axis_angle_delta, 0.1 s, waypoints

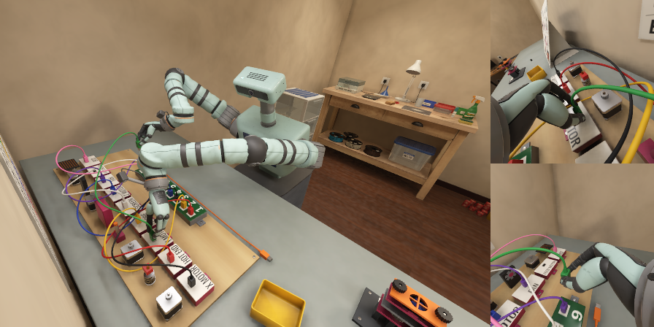R 588 -260 154, 70 1 -71, 0 -100 0, 4, tips 13 27 104, 13 50 106, 6 38 53. L 735 91 66, 34 0 -94, 0 -100 0, 8, tips 14 -26 105, 14 -54 106, 6 -38 52. Base. Camera 917 521 565, -68 -53 -51, -67 74 12

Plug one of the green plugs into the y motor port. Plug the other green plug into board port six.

right position: -0.1 0.0 0.0; rotation: -0.75 0.35 0.56 0.3; gripper: 0.0; thumb: 0.1 1.4 -0.5; index: 0.3 -1.4 -0.5; middle: 0.0 0.0 0.1
left position: 0.0 -0.1 0.6; rotation: 0.08 1.00 -0.01 1.2; gripper: 1.2; thumb: 0.0 0.4 -0.1; index: 0.0 -0.3 -0.1; middle: 0.0 0.1 0.3
base: 0.0 0.0 0.0
